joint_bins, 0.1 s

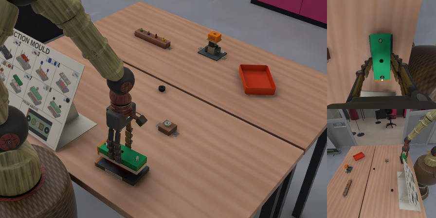R joints 11 -11 38 122 0 30 -119, 372 -63 83, 1 0 -100, -95 -32 -1, 56. Torso joints 236. Base. Camera -245 -981 1100, 52 60 -61, 78 -62 5

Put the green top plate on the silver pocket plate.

128 128 128 128 128 128 128 90 128 128 128 128
